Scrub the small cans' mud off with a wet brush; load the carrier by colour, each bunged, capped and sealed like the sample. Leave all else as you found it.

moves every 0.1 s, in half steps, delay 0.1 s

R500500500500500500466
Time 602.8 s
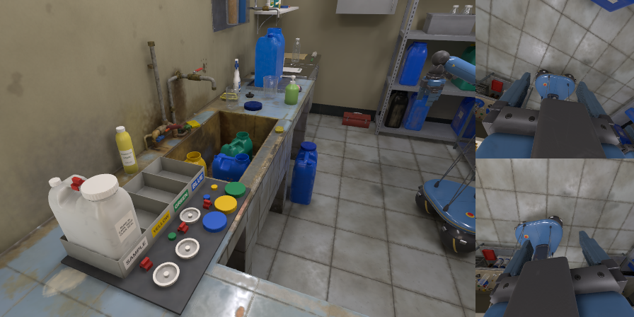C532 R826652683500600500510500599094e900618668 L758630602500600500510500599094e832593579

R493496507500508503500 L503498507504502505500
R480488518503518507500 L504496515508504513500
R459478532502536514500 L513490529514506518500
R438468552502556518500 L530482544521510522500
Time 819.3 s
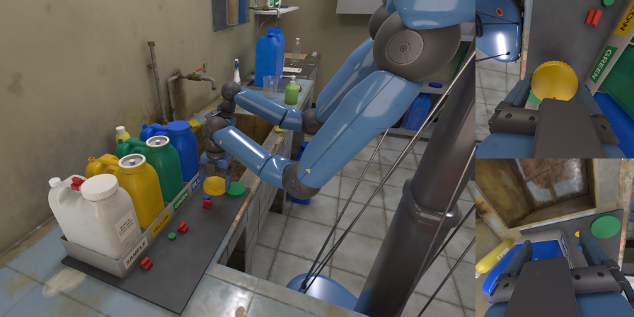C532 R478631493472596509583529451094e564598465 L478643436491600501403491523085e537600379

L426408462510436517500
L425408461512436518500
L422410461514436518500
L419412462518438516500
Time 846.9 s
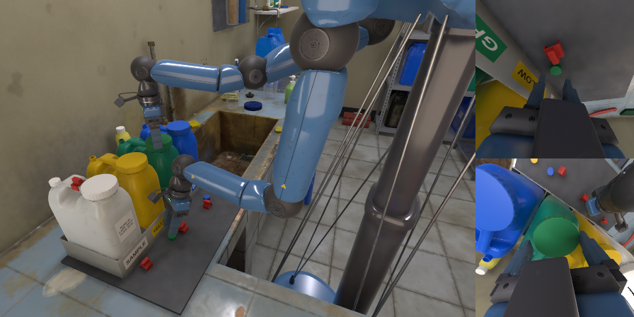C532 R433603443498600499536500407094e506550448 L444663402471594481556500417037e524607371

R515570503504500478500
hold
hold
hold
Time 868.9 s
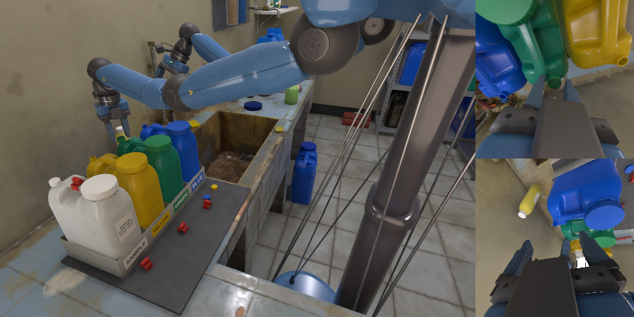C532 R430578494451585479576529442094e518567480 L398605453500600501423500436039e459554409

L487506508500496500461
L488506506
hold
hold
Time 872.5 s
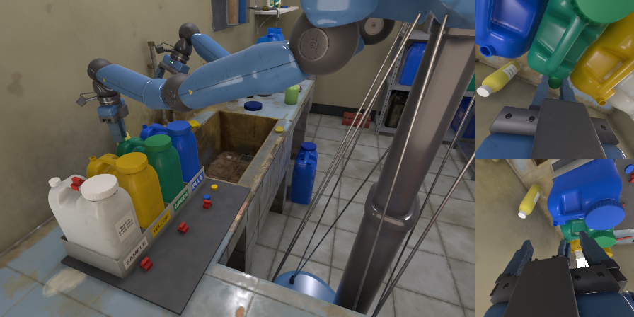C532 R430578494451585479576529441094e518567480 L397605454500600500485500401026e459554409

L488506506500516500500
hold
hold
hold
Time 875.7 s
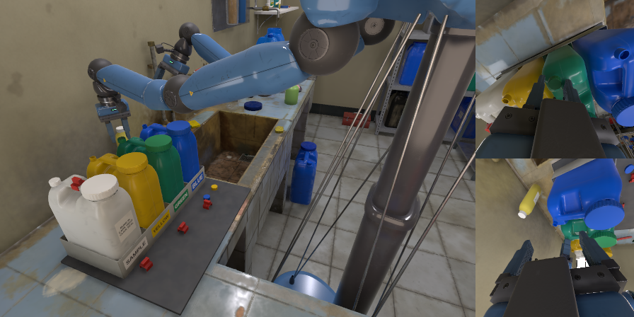C532 R430578494451585479576529441094e518567480 L398605453500600500577500563039e460555409

L488506503501384498500
L486506505501384498500
L488506506498384499500
L489506505498386499500
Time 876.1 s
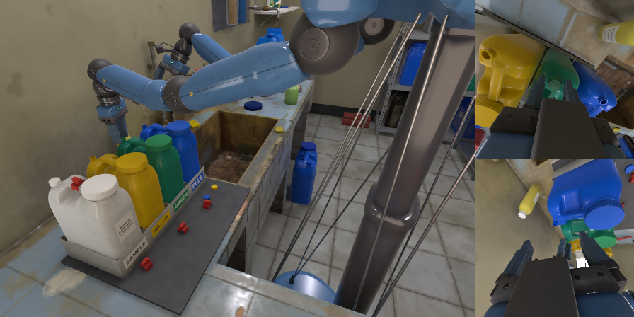C532 R430578494451585479576529441094e518567480 L398605453500600501500499600039e460555409

L488506506500386500500
L488508506500386500500
L488506506500398500500
L488506503500418500500
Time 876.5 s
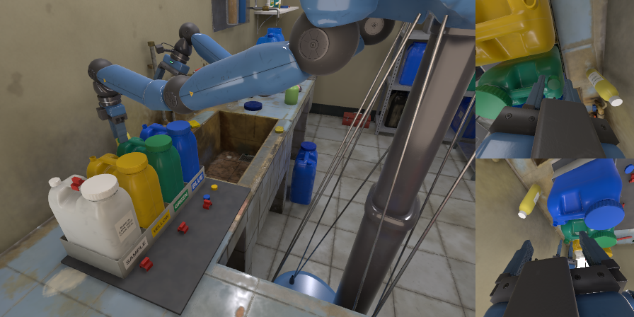C532 R430578494451585479576529441094e518567480 L398605453500600500424499565039e460555409

L488506503501454498500
L488506503501484498461
hold
L488506506
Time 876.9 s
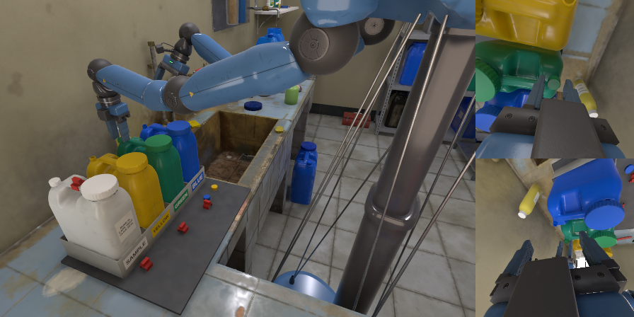C532 R430578494451585479576529441094e518567480 L398605453500600501408499540039e460555409

L488506506498502499500
hold
hold
L488506506500506500500
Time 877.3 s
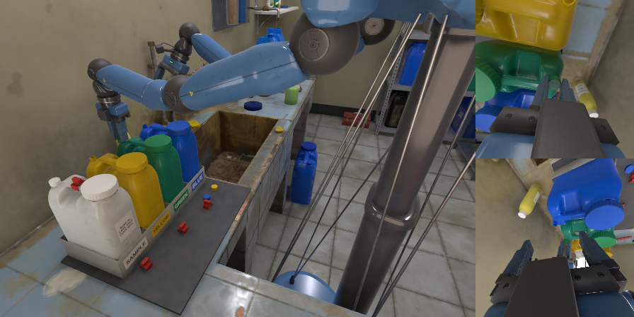C532 R430578494451585479576529441094e518567480 L398605453500600500409500541025e460555409

L488506506500534500500
L488508506500568500500
L488508506500594500500
L488508506500608500500
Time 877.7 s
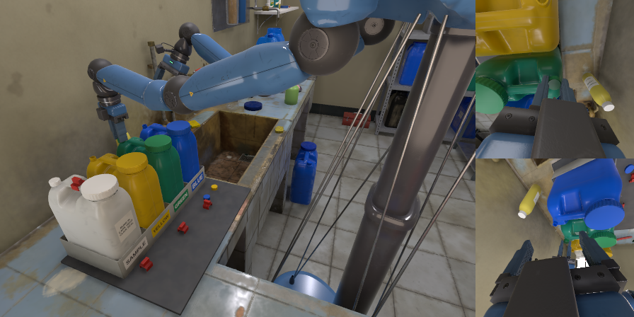C532 R430578494451585479576529441094e518567480 L398605453500600500428500570025e460555409

L489508505500614500500
L489508505500616500500
L489508505500616500500
L489508505500616500500
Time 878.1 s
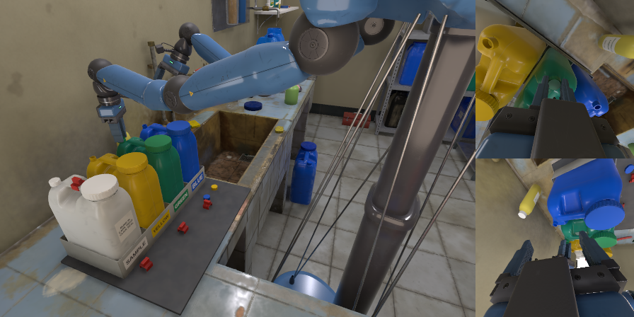C532 R430578494451585479576529441094e518567480 L398605453500600500507500600025e460555409

L489508505500616500500
L488508503500616500500
L488508503500616500500
L488508503500616500500
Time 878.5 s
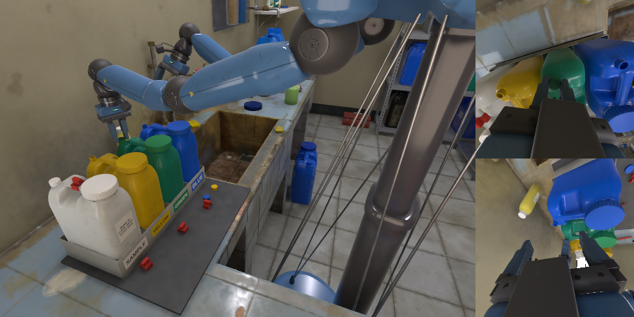C532 R430578494451585479576529441094e518567480 L398606453500600501581500558025e460555409

L486508505500616500500
L486508505500616500500
L486508505500616500500
L486508505500614500500
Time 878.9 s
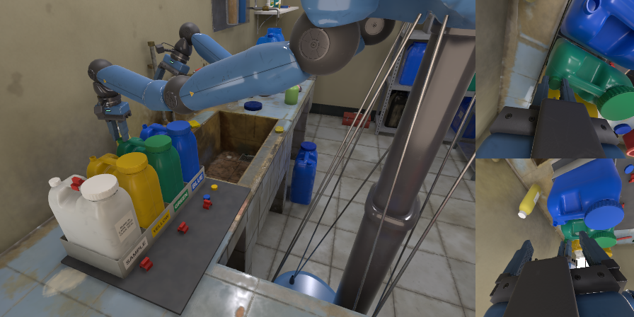C532 R430578494451585479576529441094e518567480 L398606453500600501597500475025e460555409

L486508505500616500500
L486506505500616500500
L486506505500616500500
L485506507500616500500
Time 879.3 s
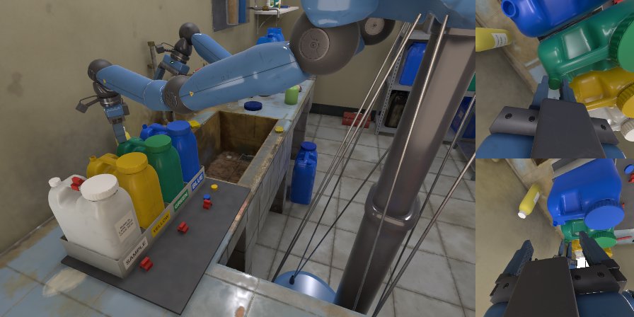C532 R430578494451585479576529441094e518567480 L398606453500600501544500410026e460555409

L486506505500606500500
L489506505500586500500
L489506505500550500500
L489506505500520500500
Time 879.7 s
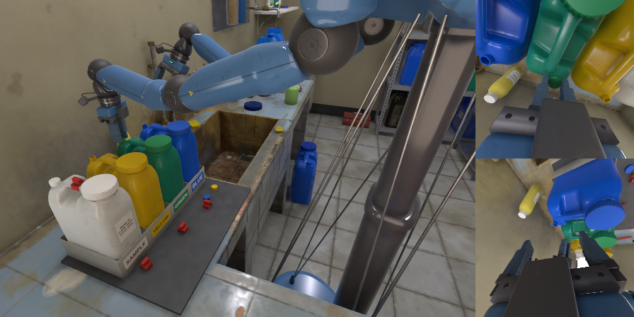C532 R430578494451585479576529441094e518567480 L398606453500600500477500403026e460555409

L488506503
hold
L488506503500502500513
hold
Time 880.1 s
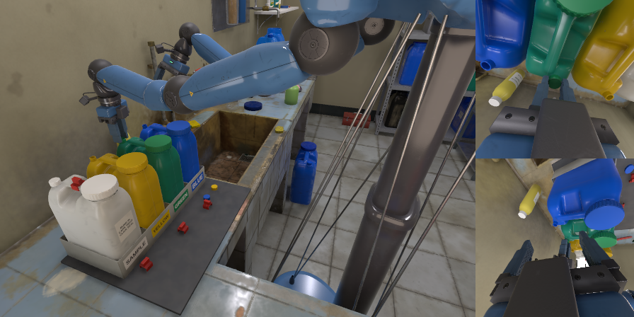C532 R430578494451585479576529441094e518567480 L398606453500600501474500404026e460555409

hold
hold
hold
hold
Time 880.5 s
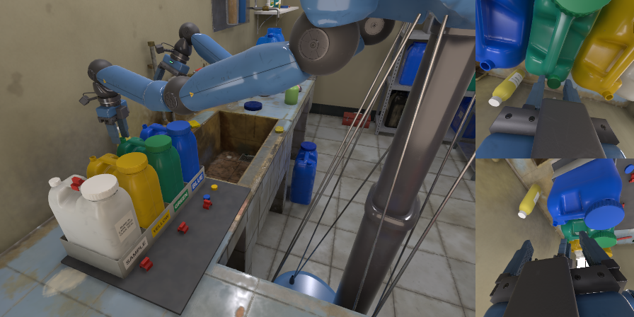C532 R430578494451585479576529442094e518567480 L398606453500600501473501404039e460555409

L488494506
L488480506
L493460510503494502500
L500446510511484505500
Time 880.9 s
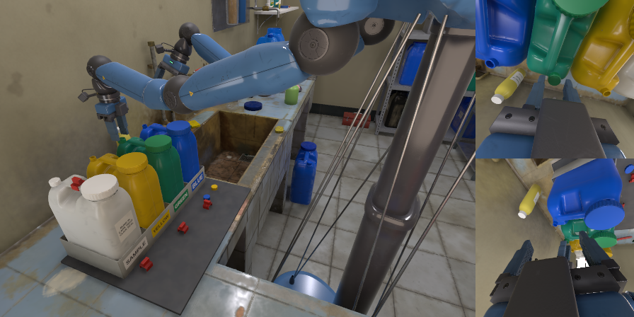C532 R430578494451585479576529441094e518567480 L398602453499600501473501404039e460555409

L517452514523466509500
L532464518533448509500
L552480517540434506500
L568490512543426499500
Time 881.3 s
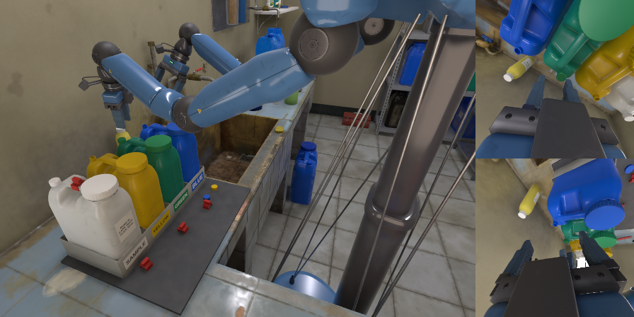C532 R430578494451585479576529441094e518567480 L404591457489598519503519402039e465567405

L586500508544424490500
L598506501543424482500
L610516495539426474500
L615526491532432469500
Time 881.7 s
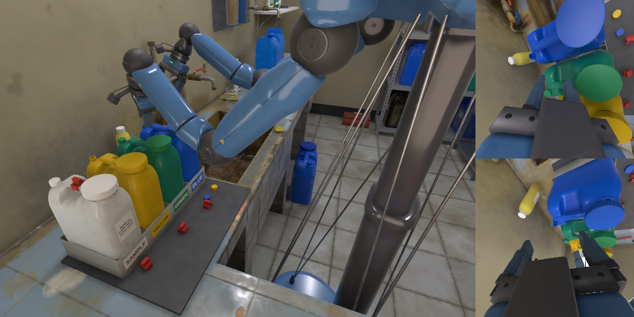C532 R430578494451585479576529442094e518567480 L425590457479589540556545430039e481587397

L611542486519444470500
L605558487508458471500
L597578491494476478500
L587594499482494484500
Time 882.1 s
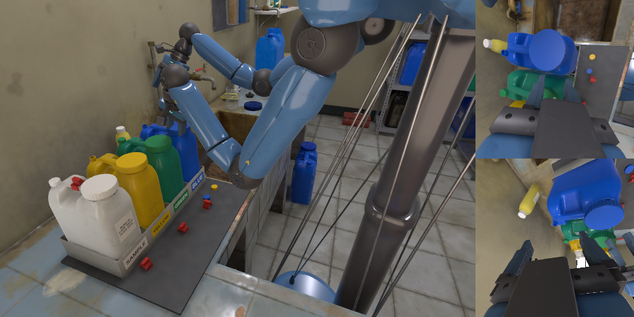C532 R430578494451585479576529442094e518567480 L450599454481588543585537463039e501600389

L576606510474512489500
L564612521469526492500
L551616529468538497500
L543618533468544499500
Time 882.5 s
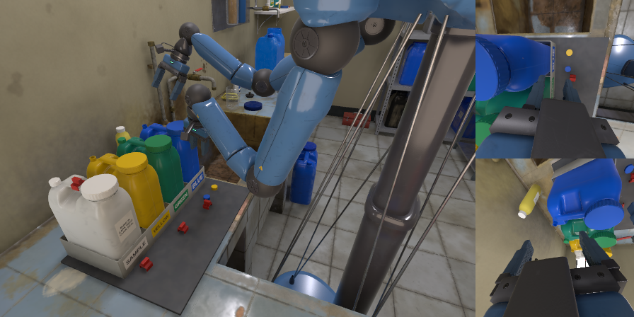C532 R430578494451585479576529441094e518567480 L467622457490596526582522447039e513604386

L533618536471544499500
L526618539477540498500
L517616534481530496500
L508608530485520494500
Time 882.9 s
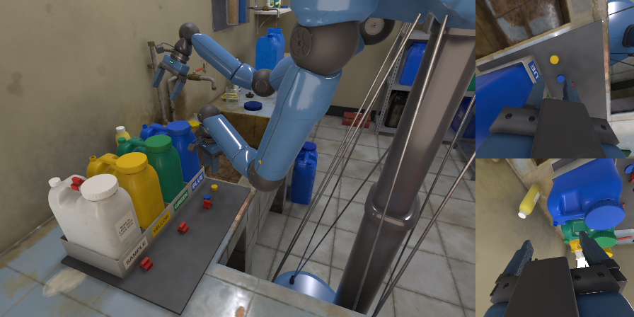C532 R430578494451585479576529441094e518567480 L475647465496600507561508421039e514603391

L501582523489510495500
L497554515495502496500
L495528506
hold
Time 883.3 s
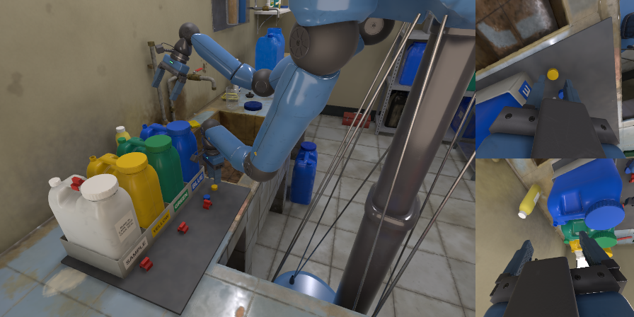C532 R430578495451585479576529441094e518567480 L476663469500600500556500417039e512600398

hold
hold
R499516504507492500460 L493516503
R507532507520484500460 L490530503
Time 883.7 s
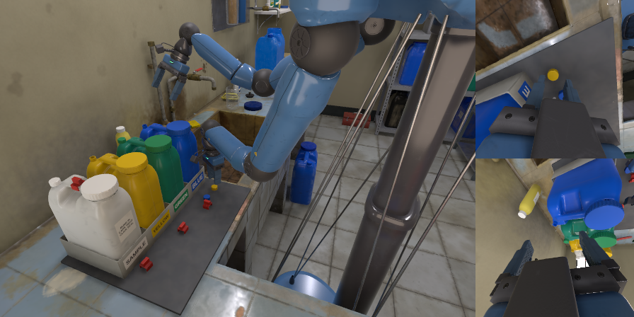C532 R430578494451585480576530442094e518567480 L476663469500600500556500417039e512600398

R519554511536472498460 L490538503
R529568514548460498500 L492542501
R537576514554454497500 L494532501
R538572515552454493460 L497520500500500500461
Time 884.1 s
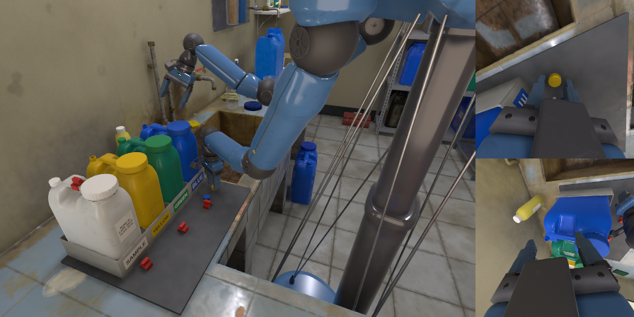C532 R437590497455589494587542474073e523574477 L475671469500600500556500417039e511599399

R529556511539466494472
R514536508525478496500
R501520506512490497500
hold
